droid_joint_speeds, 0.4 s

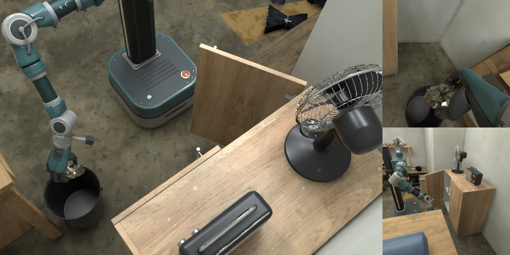R joints 35 93 -79 90 -141 34 -81, 364 -616 543, 3 5 -100, 52 -85 -3, 56, tips 16 6 124, 21 78 125, 4 78 125, -13 75 122, -28 74 109. Torso joints 468. Camera 1000 -625 1973, -32 30 -90, 61 79 5

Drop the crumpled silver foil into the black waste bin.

[-0.22, -0.51, -0.11, -0.65, -0.16, -0.12, 0.36, 0.57, 0.000, 0.000, 0.000, 0.000, 0.000, 0.000, 0.000, 0.000, 0.000, 0.000, 0.000, 0.000, 0.000, 0.000, 0.000, 0.000]
